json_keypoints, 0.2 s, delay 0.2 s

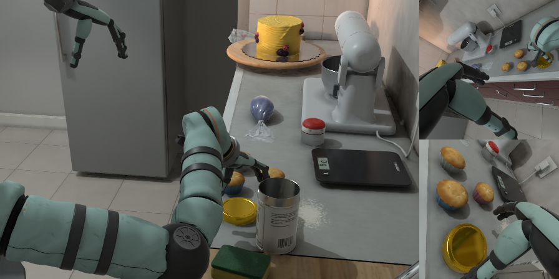R 618 -177 57, 3 -1 -100, 100 0 3, 81, tips 13 -21 98, 18 100 98, 3 100 99. L 406 -9 343, 0 0 -100, -100 0 0, 81, tips 13 10 103, 18 -89 104, 3 -90 105. Camera -6 -886 636, 55 71 -44, 79 -61 0
{"right": {"points": [614.5, -175.9, 176.5, 567.5, -176.7, 55.2, 668.1, -176.6, 58.0], "thumb": [12.8, -21.3, 97.8], "index": [17.8, 100.1, 97.6], "middle": [3.3, 100.1, 99.0]}, "left": {"points": [405.8, -9.3, 463.1, 355.3, -9.3, 343.2, 455.9, -9.2, 343.1], "thumb": [12.7, 10.3, 103.3], "index": [17.8, -89.0, 104.3], "middle": [3.4, -89.5, 105.2]}}

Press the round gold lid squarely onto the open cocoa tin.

{"right": {"points": [612.4, -175.4, 140.2, 565.3, -176.1, 18.9, 665.9, -176.0, 21.6], "thumb": [12.9, -20.6, 97.8], "index": [17.7, 100.1, 97.5], "middle": [3.3, 100.0, 99.4]}, "left": {"points": [405.9, -9.5, 463.0, 355.5, -9.4, 343.0, 456.1, -9.4, 343.0]}}
